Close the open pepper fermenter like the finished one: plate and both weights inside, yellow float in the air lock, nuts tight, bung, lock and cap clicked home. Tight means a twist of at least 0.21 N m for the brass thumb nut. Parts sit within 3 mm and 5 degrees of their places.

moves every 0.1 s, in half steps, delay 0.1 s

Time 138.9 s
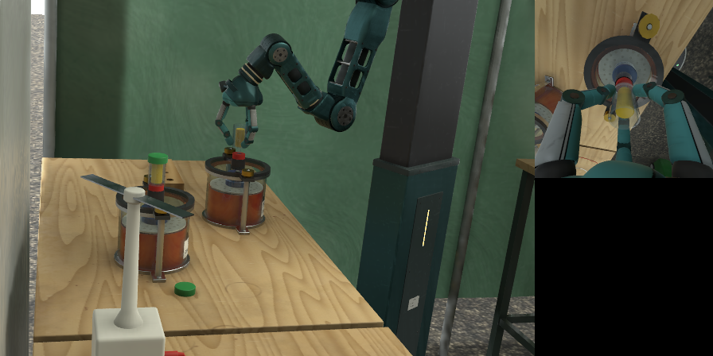C517 R494614712501600500599499511028t500478652i520512651m481511651e554596742

Rt500523488i469485481m528486483
R498506501t500525487i468484479m530485481
R498516501t500528484i464482475m533483477
R499522503t500531482i461481471m536481473
R499526503t500532480i460480469m538480471
R498526501i460480469m538480471
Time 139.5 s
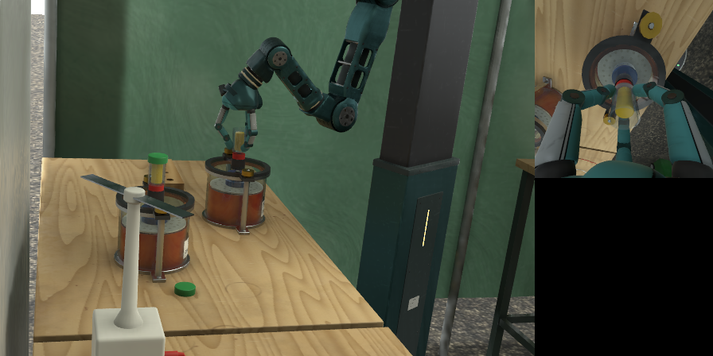C517 R494618712501600500599499511028t500478652i520512651m481511651e556597744

R499528503i460480469m538480471
R499534503i462478471
R497536504
R497538504
hold
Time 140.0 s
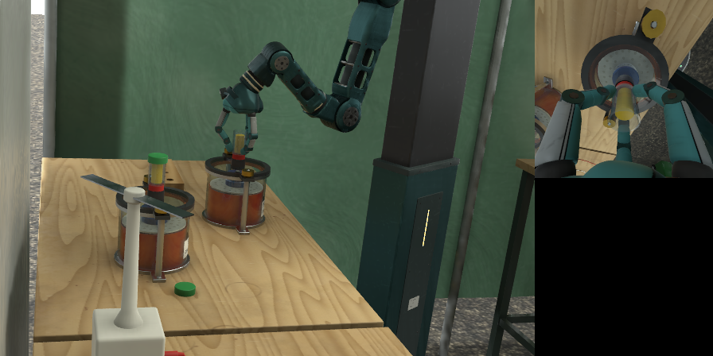C517 R494618711499600499599501511027t500479651i520512650m481511650e557597744

hold
R497522504
R497508504
R496500502
R497494504
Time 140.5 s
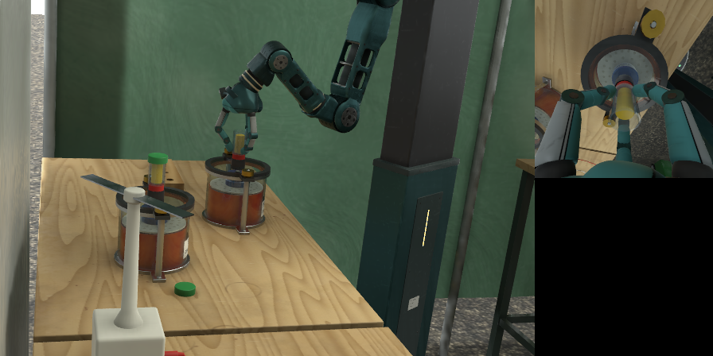C517 R494618711501600500599499511028t500479651i520512651m481511651e556597744

R497492504
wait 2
R497498504t500517492i478487488m521488488
R497502504t500501500i499500500m501500500
Rt500499500i501500500m499500500
Rt500499500i501501500m499500500
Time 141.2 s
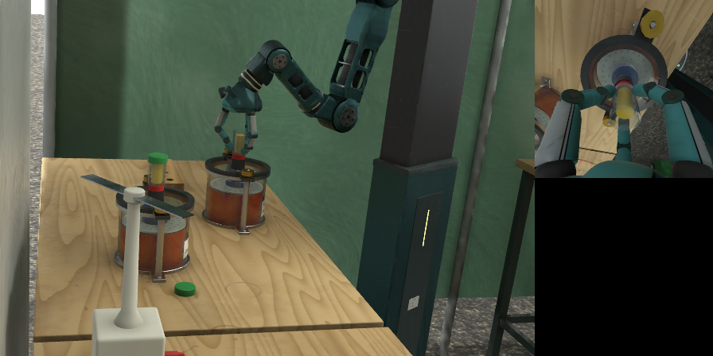C517 R494618712501600500599499511031t500477651i521512652m480512652e556597744

R498504501t500499500i501501500m499500500
R498500501t500498500i502501500m499500500
R500484500t500490500i507504500m492505500
R500466500t500486501i511506500m486508500
R500442500m488507500
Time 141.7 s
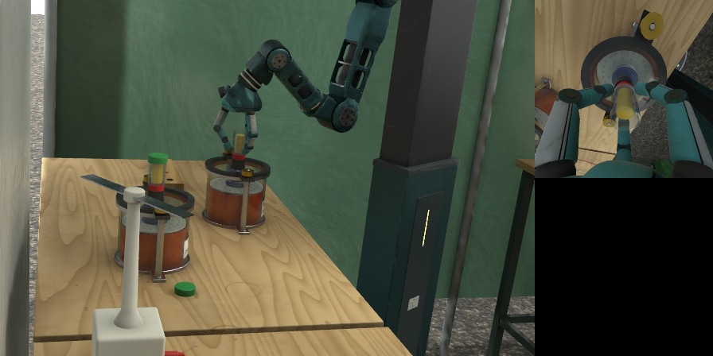C517 R494614712501600500599499511049t500467652i528516652m471517652e554597743

R496426502500502500500m494503500
R481434503501508502500t500498500
R460454505499518503500t500499500
R430474512499534503500t500499500
R408490519500548504500
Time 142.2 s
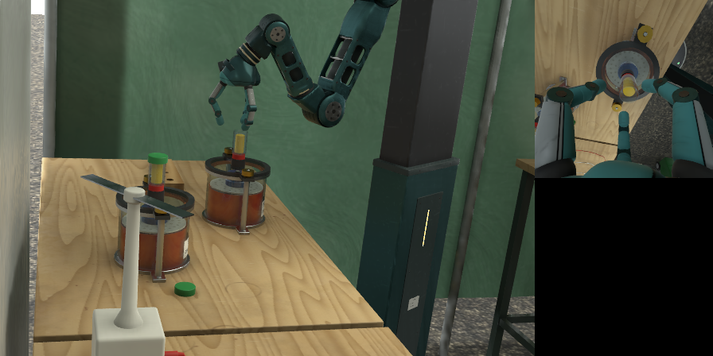C517 R487600713499600500600501500062t500461652i534519652m465520652e541591736

R401504523503552505500
R407512522503548505500
R431510518501536506500
R455508513500524504500
R480504506499512503500
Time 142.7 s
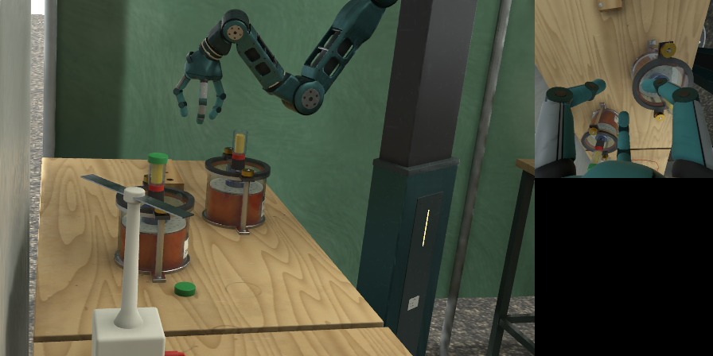C517 R464601719496600502592504460062t500461652i534519652m465520652e529585734

R496500502501504502500
hold
hold
R500502500 B499500501
B494500506
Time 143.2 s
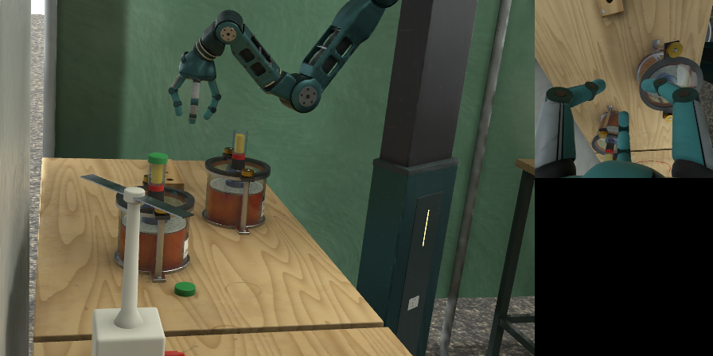C517 R463602719495600502590505457062t500461652i534519652m465520652e529584733

B485500516
B473499528
R507498492 B462499539
B453498547
R507496491 B446497554
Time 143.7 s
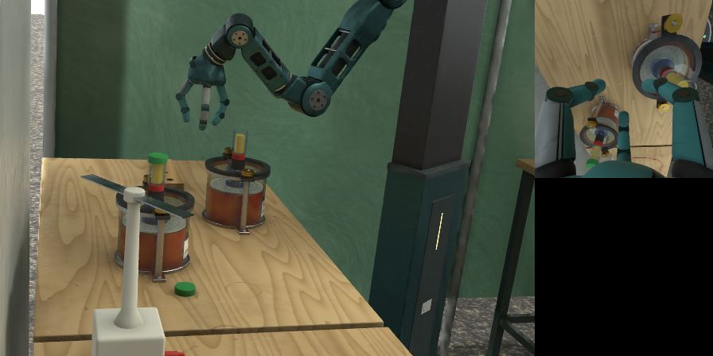C517 R475602699496600501594505466062t500461652i534519652m465520652e542584716

B440497560
R503498501 B437496562
B435496565
B435496565
B437496562
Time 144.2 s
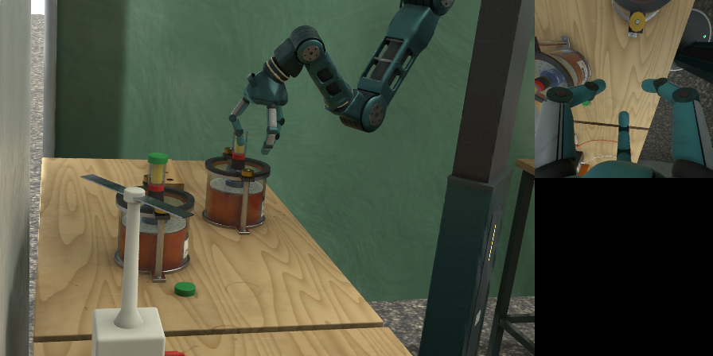C517 R520602648495600501600505491062t500461652i534519652m465520652e577584684

B441496558
B447497551
B455498543
B464498534
B474499525
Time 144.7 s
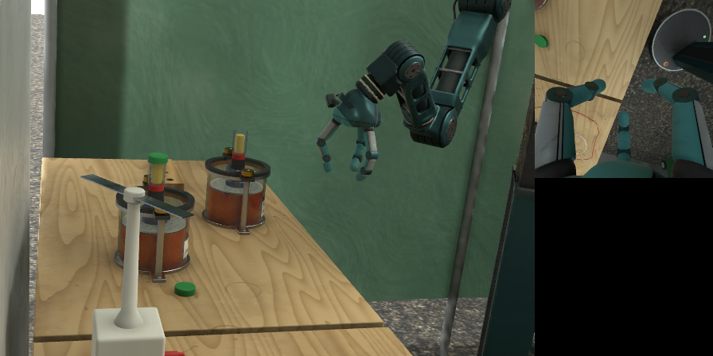C517 R558602621494600500599506509062t500461652i534519652m465520652e609584666

R494502504 B485499514
R492502503 B497499506
B507499507
B517500515
B527500527
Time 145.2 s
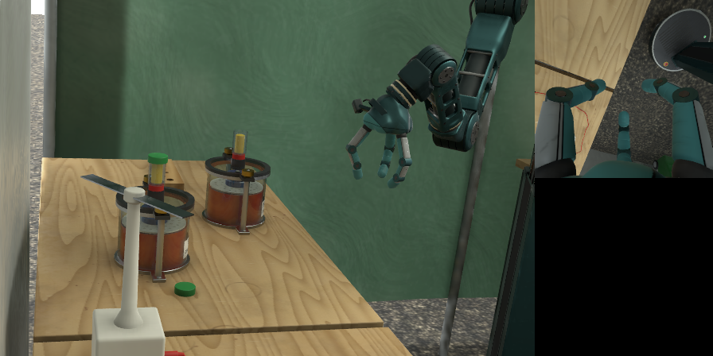C517 R564602616495600499599505514062t500461652i534519652m465520652e611584664

B536501536
B544501543
R498502498 B551502548
B557503554
B561503558
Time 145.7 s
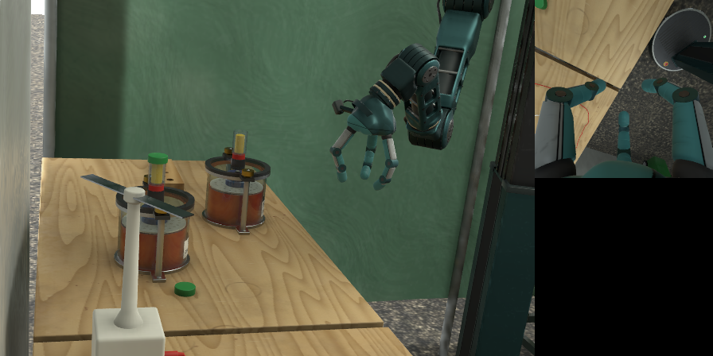C517 R555602607495600499596505528062t500461652i534519652m465520652e592584661

B565504560
B567504562
B568504562
B567504560
B564504558
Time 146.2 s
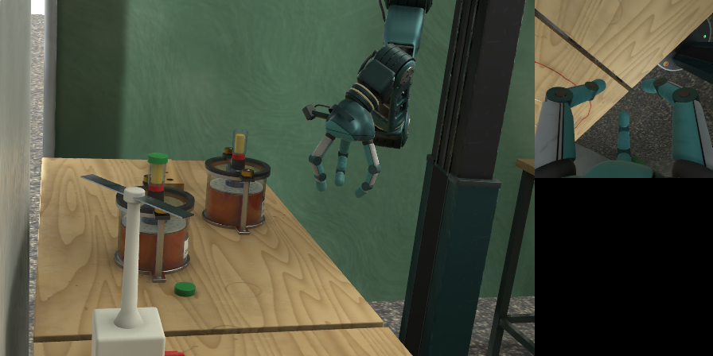C517 R542602588496600497586505551062t500461652i534519652m465520652e567584651

B560504554
B556503549
B550503542
B542502536
B533502528
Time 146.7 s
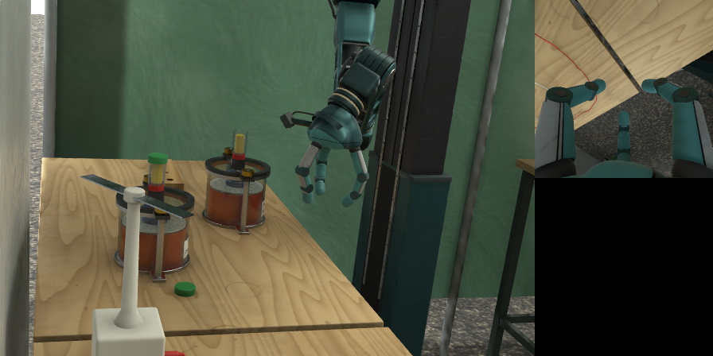C517 R535602572496600497575505566062t500461652i534519652m465520652e549584639

R503498502 B524502520
B514501511
R503498503
hold
hold
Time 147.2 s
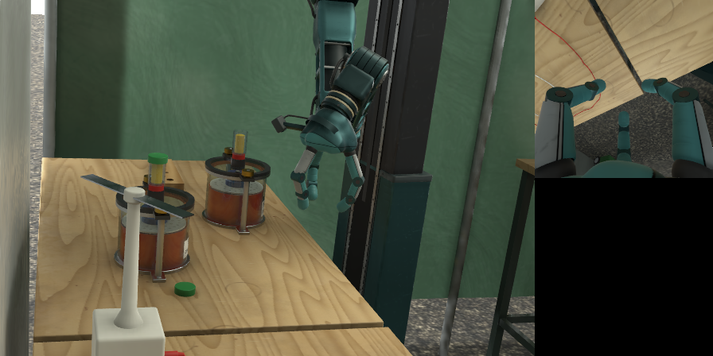C517 R533602569496600497573505568062t500461652i534519652m465520652e544584636

hold
hold
hold
hold
hold
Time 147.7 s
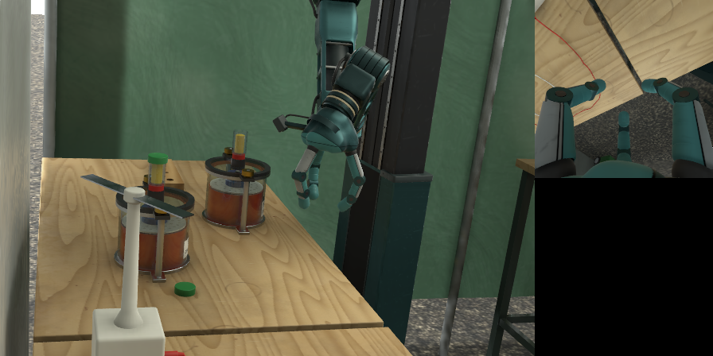C517 R534602569496600497573505569062t500461652i534519652m465520652e545584636

R500500503500502500500 B500500500
R490508505500510500500
R475518507501520498500
R455532512501534498500
R440544517500548497500
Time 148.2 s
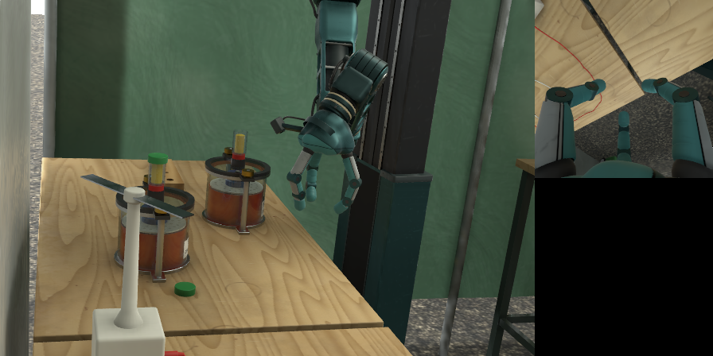C517 R530605570497600497580504560062t500461652i534519652m465520652e543585637

R431552522500558497500
R427556524501564498500
R424556524501564498500
R424556524501564498500
R425556525500564500500
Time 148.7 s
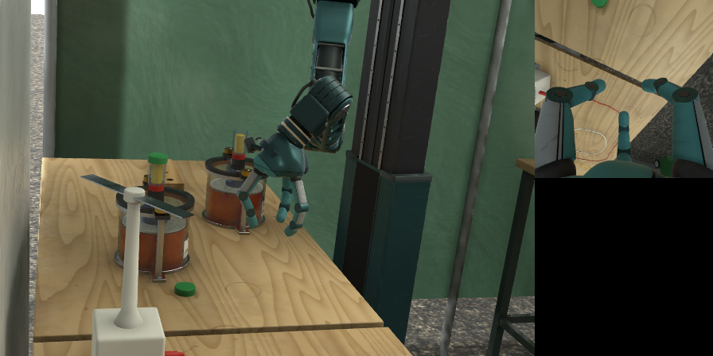C517 R511620577498600500600502507062t500461652i534519652m465520652e535586639

R424556527502564501500
R424558527500562503500
R425558528500564503500
R428554531500564503500
R433548532502562504500
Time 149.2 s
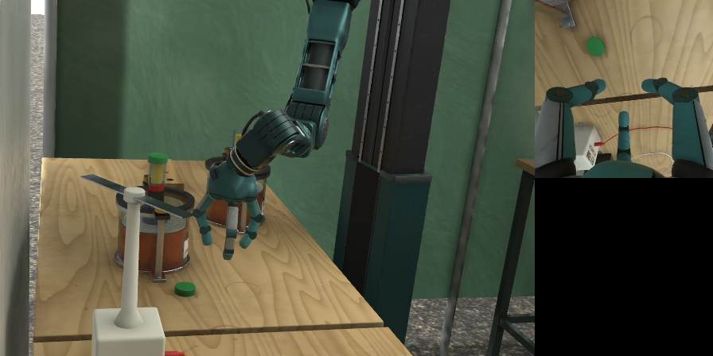C517 R490636584498600502586503449062t500461652i534519652m465520652e525583637

R443544532502554504500
R455540527502544501500
R474540517502526501500
R491536508502510501500
R499522502
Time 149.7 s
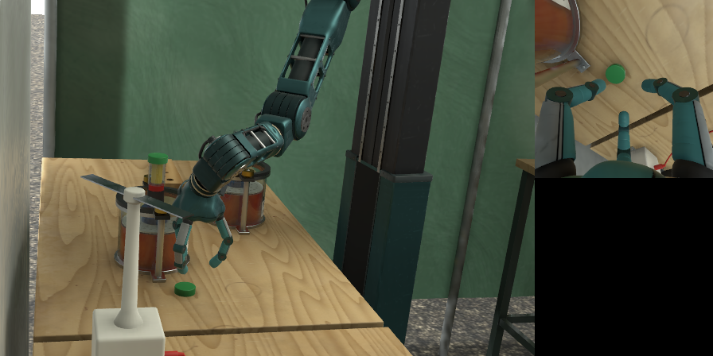C517 R478648592497600504559505420062t500461652i534519652m465520652e517579634

hold
hold
hold
R490520515t500502500i498499500m502499500
R479540527t500505500i496498500m504498500
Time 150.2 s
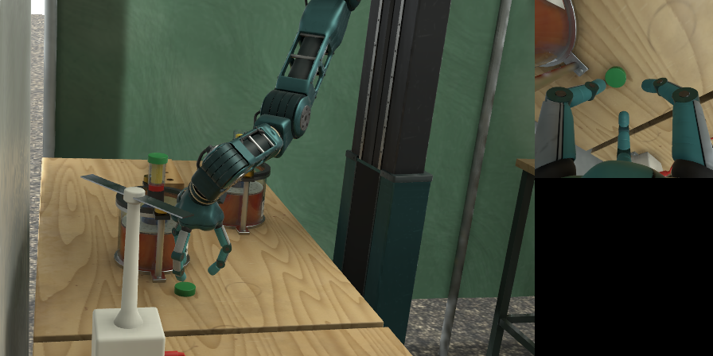C517 R478650592497600504559505420062t500461652i534519652m465520652e517579634

R483546522
R492544512497500500500t500504500i496498500m504498500
R497536503t500504500i496498500m504498500
R500526500t500504500m504498500
Rt500504500i497498500m504498500
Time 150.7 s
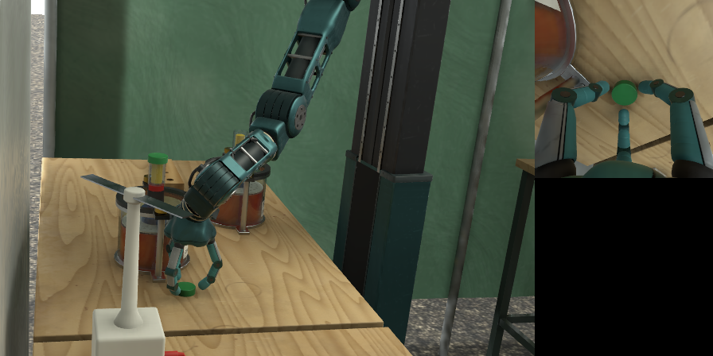C517 R475662596497600503559505419048t500469652i528516652m471517652e515578633

Rt500504500i497498500m504498500
R502502501t500504500i497498500m504498500
Rt500504500i497498500m504498500
Rt500504500i497498500m503498500
R500500500t500499500i501501500m501500500
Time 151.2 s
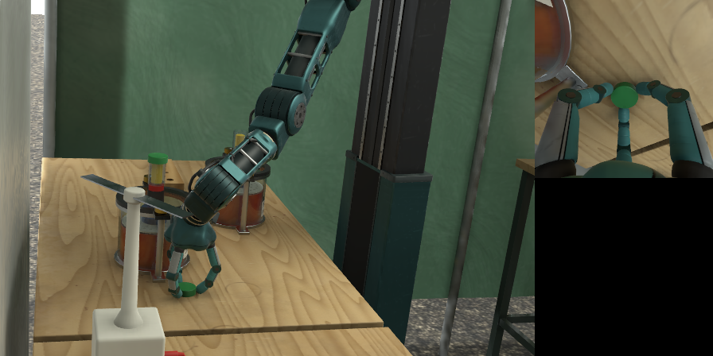C517 R475662596497600503559504419039t500473653i525515652m476514652e515577633

R501494498t500515494i482489492m518490492
R505484497t500530484i465480477m535480476
R518472492t500539474i455474461m544475461
R530464484t500538475m543475462
R537460482t500536476i455474462m542476464
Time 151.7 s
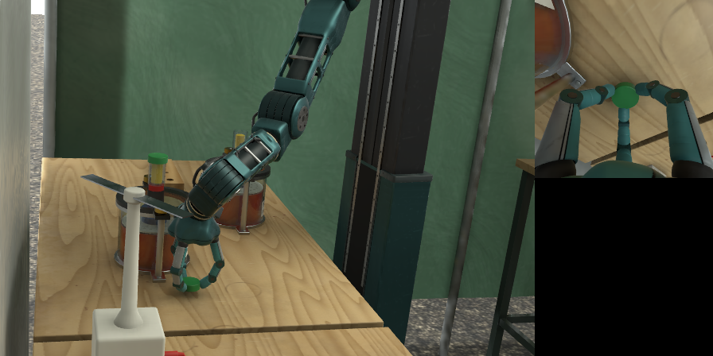C517 R479656594497600503559505420034t500476651i524514651m479512651e518580635

R537460479m542476464
R524462476500496500500
R505460473501490498500
R487440470500480497500
R469418468497474497500
